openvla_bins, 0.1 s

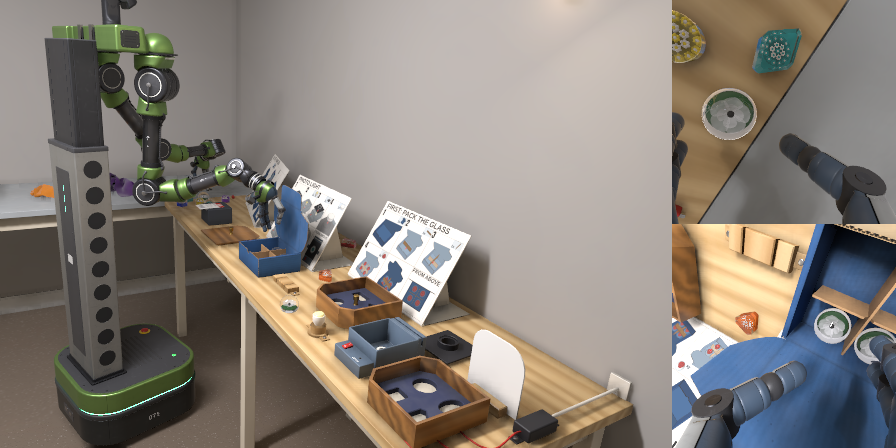R -197 -7 1812, 42 90 14, -72 23 65, 50, tips 0 8 136, 12 75 146, -12 75 146. L -727 -222 2707, -31 86 41, -81 -46 35, 71, tips 0 5 144, 12 -83 142, -12 -83 142. Base. Camera 714, 6 -95 -29

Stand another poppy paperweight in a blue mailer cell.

128 128 128 128 128 128 102 128 128 128 128 128 128 128 128 128 128 137 131 128 128 128 144 128 128 128 128 128 128 128 128 128 128 128 128
